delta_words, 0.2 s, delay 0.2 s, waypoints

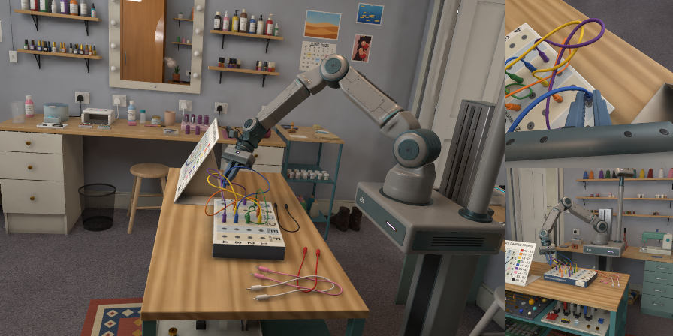R -49 459 1322, -39 75 -53, -82 -1 58, 11. Base. Camera 1393, 3 29 96, 100 -9 0

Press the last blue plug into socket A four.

R down 30 near 5 tipaway 0 close 11 B500500500
